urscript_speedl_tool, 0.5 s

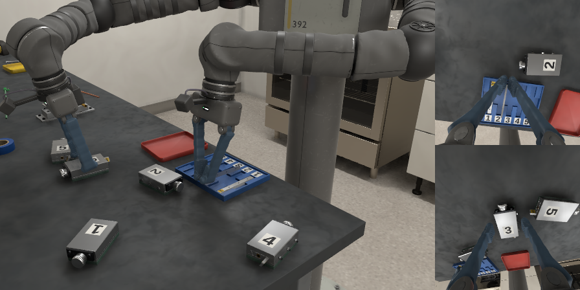R -295 395 815, 17 98 12, -54 0 84, 66. L -29 404 739, -17 98 -12, -66 -2 75, 2. Camera 437, 0 41 91, 100 1 0

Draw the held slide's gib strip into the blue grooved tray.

speedl(in_tool([0.002, 0.001, 0.010, 0.00, 0.00, 0.00]), a=5) # right
rq_move(202) # right
speedl(in_tool([-0.003, -0.001, 0.003, 0.00, 0.01, -0.02]), a=5) # left
rq_move(217) # left
